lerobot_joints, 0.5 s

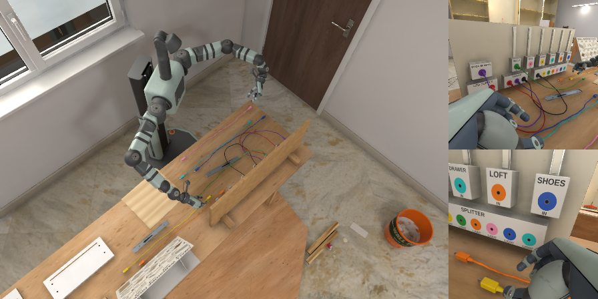R joints 84 97 64 89 5 -15 -44, 449 -522 51, 36 57 -74, 85 -53 1, 14, tips 12 21 104, 13 59 106, 6 36 62, -8 34 55. L joints 95 43 83 61 55 -59 -76, 539 172 199, -54 -57 -62, -74 68 1, 15, tips 12 -20 104, 13 -59 105, 6 -36 62, -8 -34 55. Torso joints 711. Base. Camera 675 -1149 1892, -10 47 -88, 96 29 5
{"right_j1.pos": 84.0, "right_j2.pos": 97.4, "right_j3.pos": 64.2, "right_j4.pos": 88.7, "right_j5.pos": 5.1, "right_j6.pos": -15.3, "right_j7.pos": -43.7, "right_grip.pos": 18, "right_thumb_x.pos": 12.1, "right_thumb_y.pos": 20.5, "right_thumb_z.pos": 104.1, "right_index_x.pos": 13.0, "right_index_y.pos": 58.9, "right_index_z.pos": 105.6, "right_middle_x.pos": 5.6, "right_middle_y.pos": 36.0, "right_middle_z.pos": 61.9, "right_ring_x.pos": -8.5, "right_ring_y.pos": 33.9, "right_ring_z.pos": 55.4, "left_j1.pos": 95.3, "left_j2.pos": 43.0, "left_j3.pos": 83.1, "left_j4.pos": 61.1, "left_j5.pos": 55.3, "left_j6.pos": -59.3, "left_j7.pos": -75.7, "left_grip.pos": 18, "left_thumb_x.pos": 12.3, "left_thumb_y.pos": -20.4, "left_thumb_z.pos": 104.5, "left_index_x.pos": 12.9, "left_index_y.pos": -59.1, "left_index_z.pos": 105.5, "left_middle_x.pos": 5.7, "left_middle_y.pos": -36.4, "left_middle_z.pos": 61.8, "left_ring_x.pos": -8.3, "left_ring_y.pos": -33.9, "left_ring_z.pos": 55.5, "t1.pos": 711.5, "forward.pos": 0.0, "left.pos": 0.0, "turn_left.pos": 0.0}

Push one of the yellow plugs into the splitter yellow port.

{"right_j1.pos": 81.3, "right_j2.pos": 90.8, "right_j3.pos": 58.3, "right_j4.pos": 86.8, "right_j5.pos": -4.0, "right_j6.pos": -13.3, "right_j7.pos": -41.1, "right_grip.pos": 11, "right_thumb_x.pos": 12.6, "right_thumb_y.pos": 26.5, "right_thumb_z.pos": 103.0, "right_index_x.pos": 13.2, "right_index_y.pos": 51.0, "right_index_z.pos": 103.8, "right_middle_x.pos": 4.7, "right_middle_y.pos": 36.2, "right_middle_z.pos": 61.7, "right_ring_x.pos": -8.5, "right_ring_y.pos": 33.9, "right_ring_z.pos": 54.3, "left_j1.pos": 95.3, "left_j2.pos": 43.1, "left_j3.pos": 83.1, "left_j4.pos": 61.2, "left_j5.pos": 55.4, "left_j6.pos": -59.2, "left_j7.pos": -75.7, "left_grip.pos": 18, "left_thumb_x.pos": 12.5, "left_thumb_y.pos": -20.4, "left_thumb_z.pos": 104.5, "left_index_x.pos": 12.8, "left_index_y.pos": -59.3, "left_index_z.pos": 105.5, "left_middle_x.pos": 5.7, "left_middle_y.pos": -36.5, "left_middle_z.pos": 61.9, "left_ring_x.pos": -8.3, "left_ring_y.pos": -34.0, "left_ring_z.pos": 55.1, "t1.pos": 711.5, "forward.pos": 0.0, "left.pos": 0.0, "turn_left.pos": 0.0}
